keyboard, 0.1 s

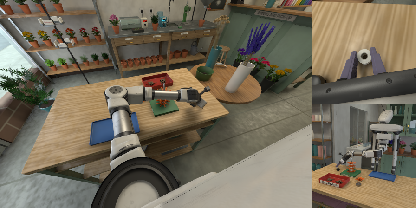R 304 534 488, 55 71 45, 64 0 -77, 27. Base. Camera 561, 0 75 66, 100 0 0

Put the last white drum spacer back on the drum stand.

> a2 r20 x27
